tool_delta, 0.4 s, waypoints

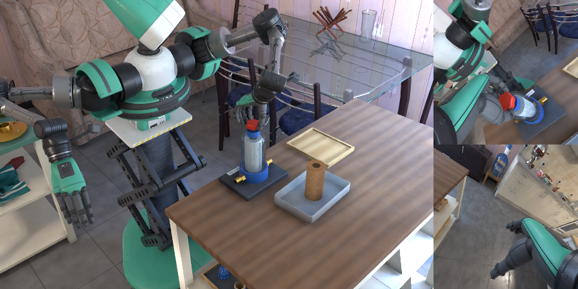R -391 758 837, 1 100 0, 45 0 -89, 96, tips 15 -12 123, 21 106 124, 4 106 125, -13 107 122, -28 104 102. L 83 738 1179, 0 100 0, 54 0 -84, 42, tips 14 -19 124, 21 -75 125, 4 -78 125, -13 -75 122, -28 -77 110. Base. Camera 968, -3 57 82, 100 5 0

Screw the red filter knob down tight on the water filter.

R501500499500500500500t500500500 L499496499501499397512t501507500i500494500m500495500r500493500l500493500 B500500500
